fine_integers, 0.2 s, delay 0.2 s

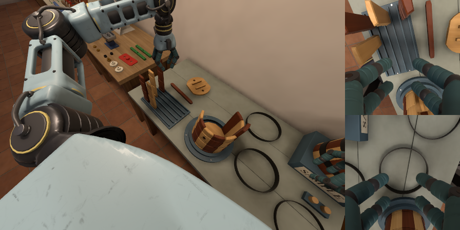R 370 -339 242, 0 0 -100, -99 13 0, 35, tips 19 -26 131, 19 26 131, -19 26 131, -19 -26 131. L 496 309 288, -1 -1 -100, 84 -54 0, 26, tips 19 21 131, 19 -21 131, -19 -21 131, -19 21 131. Base. Head 32 59. Camera 110 35 628, 43 27 -86, 52 -85 0
36962,-33856,24182,-20668,23657,55,3519,1857,-2564,13106,1857,2575,13115,-1857,2576,13115,-1857,-2582,13115,49597,30882,28785,27544,15051,-175,2592,1864,2086,13106,1857,-2125,13141,-1857,-2093,13069,-1857,2082,13103,0,0,0,5515,10353

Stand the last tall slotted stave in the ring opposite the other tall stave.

36970,-33862,24171,-20673,23659,51,3571,1857,-2585,13110,1857,2611,13122,-1857,2612,13122,-1857,-2619,13122,54843,38662,29097,25416,18518,-93,2614,1864,2081,13109,1857,-2115,13147,-1857,-2170,13056,-1857,2058,13067,1,14,2,5515,10353
